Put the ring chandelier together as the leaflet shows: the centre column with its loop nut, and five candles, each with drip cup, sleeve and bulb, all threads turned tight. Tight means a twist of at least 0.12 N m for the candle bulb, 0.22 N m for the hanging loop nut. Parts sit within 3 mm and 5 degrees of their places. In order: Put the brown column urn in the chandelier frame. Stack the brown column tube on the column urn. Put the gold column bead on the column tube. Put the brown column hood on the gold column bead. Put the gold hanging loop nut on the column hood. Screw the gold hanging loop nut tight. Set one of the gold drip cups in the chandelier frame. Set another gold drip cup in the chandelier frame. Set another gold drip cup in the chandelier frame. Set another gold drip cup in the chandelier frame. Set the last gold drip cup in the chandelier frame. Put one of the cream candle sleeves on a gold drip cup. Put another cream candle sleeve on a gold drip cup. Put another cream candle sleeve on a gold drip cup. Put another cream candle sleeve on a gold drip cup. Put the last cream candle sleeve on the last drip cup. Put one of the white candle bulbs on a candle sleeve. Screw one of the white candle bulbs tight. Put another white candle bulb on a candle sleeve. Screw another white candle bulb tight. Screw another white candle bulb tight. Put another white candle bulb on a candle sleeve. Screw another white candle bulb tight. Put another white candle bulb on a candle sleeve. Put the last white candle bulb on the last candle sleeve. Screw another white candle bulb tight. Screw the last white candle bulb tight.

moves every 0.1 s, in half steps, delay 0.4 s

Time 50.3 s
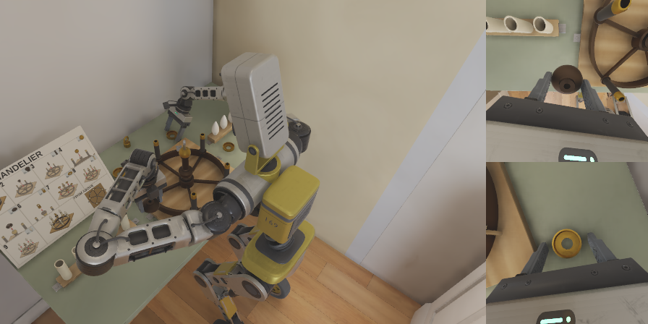C548 R436787542464588468432500574076e515714528 L440744418500600500576500565057e426692347

L532456586500506500500
L533456588502508500500
L533458588502508500500
L535460588502510500500
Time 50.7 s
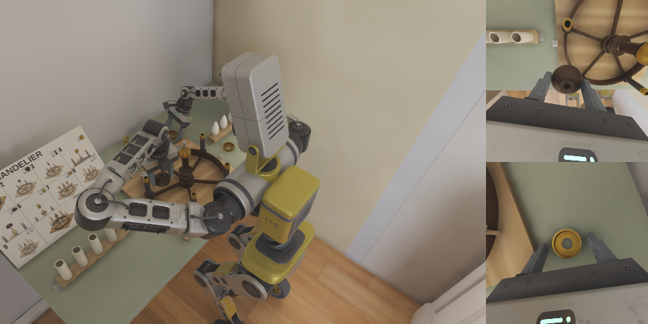C548 R436787542464588468432500574076e515714528 L448733437500600500578500563057e422680369

L532466584502510500500e536476582
L530474576500508500500
L517494547
L505514518
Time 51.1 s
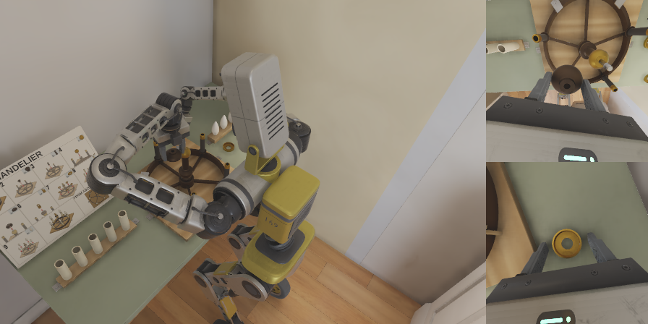C548 R436787542464588468432500574076e515714528 L455724456500600500581500559057e426674390

L498518502502500500500
L500512498
L500506498
hold
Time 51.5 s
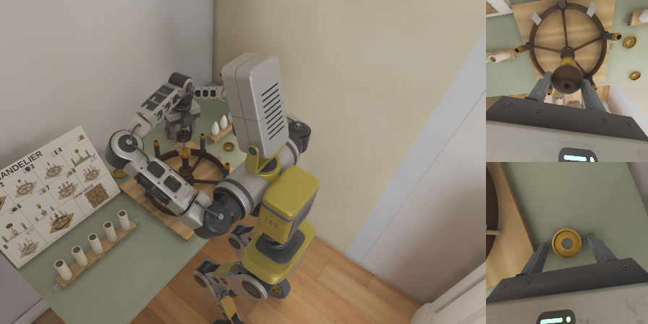C548 R436787542464588468432500574076e515714528 L461719472500600499584500554057e433670406

hold
L500500500
hold
hold
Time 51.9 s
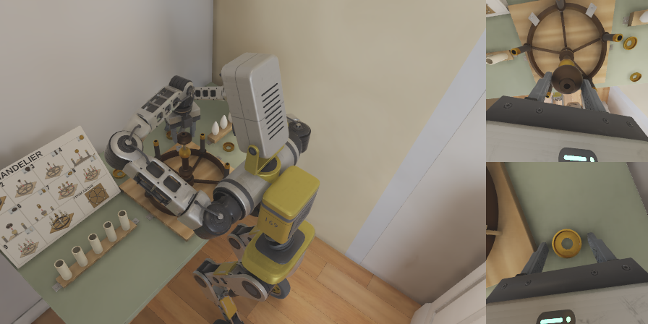C548 R436787542464588468432500574076e515714528 L461722472500600500584500554057e432671406

L502504498
L502508498
L502510498
L500510500
L500512500
L500512500
L500508500
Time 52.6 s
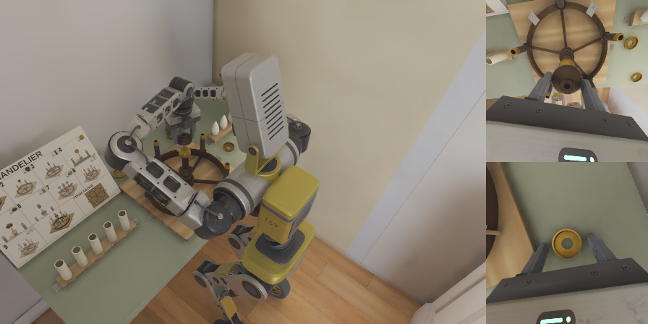C548 R436787542464588468432500574076e515714528 L461723472500600500584500554057e432672406

hold
hold
hold
L500518500
